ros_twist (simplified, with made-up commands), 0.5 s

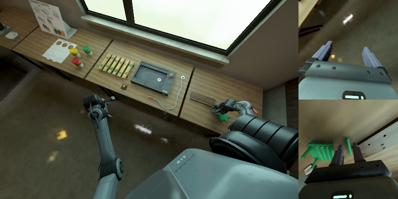R 43 -643 44, 1 -18 -98, 100 5 0, 30. L 520 116 201, 0 -2 -100, -96 28 -1, 94. Base. Camera 204 -31 915, 28 -20 -94, -57 -82 0

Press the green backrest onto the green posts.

right_twist: {linear: {x: 0.003, y: -0.001, z: -0.008}, angular: {x: 0.00, y: 0.00, z: 0.02}}
right_gripper: {position: 0.030}
left_twist: {linear: {x: 0.000, y: 0.000, z: 0.000}, angular: {x: 0.00, y: 0.00, z: 0.00}}
left_gripper: {position: 0.094}
cmd_vel: {linear: {x: 0.000, y: 0.000}, angular: {z: 0.000}}
